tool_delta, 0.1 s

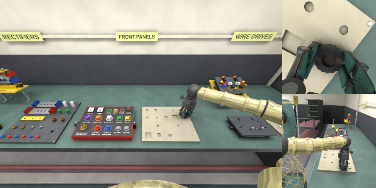R 351 665 593, 0 100 0, 97 0 26, 53. Base. Head -12 38. Camera 1500, 0 61 79, 100 0 0

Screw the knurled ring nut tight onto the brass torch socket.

R500496485500500500490 B500500500 E500500
